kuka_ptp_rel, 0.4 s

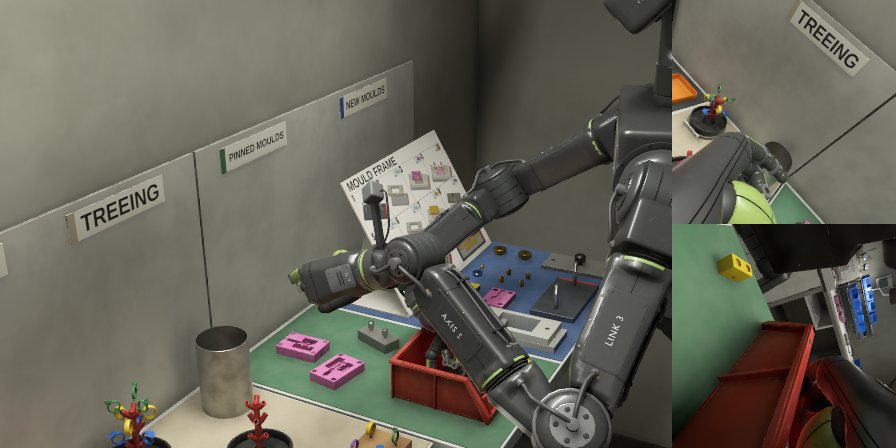R joints 56 14 -85 80 108 -69 -126, 334 86 22, 5 50 -86, -98 18 5, 13, tips 17 27 107, 18 67 108, 6 43 74, -10 40 65, -22 39 59. L joints 19 42 -9 123 43 -61 96, 526 196 274, 42 -82 -39, -83 -52 21, 27, tips 15 -18 124, 15 -76 126, 6 -43 74, -10 -40 66, -21 -39 59. Torso joints 467. Base. Camera 125 1388 847, 27 -89 -37, -96 -28 -4

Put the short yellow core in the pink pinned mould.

R: PTP_REL {A1 4.40, A2 2.24, A3 2.16, A4 6.36, A5 2.68, A6 -1.70, A7 6.14}
R: GRIP(12.9)
L: PTP_REL {A1 5.98, A2 5.23, A3 -3.80, A4 -1.21, A5 12.40, A6 -1.77, A7 -12.43}
L: GRIP(26.4)
SET_torso({t1 -1.0})
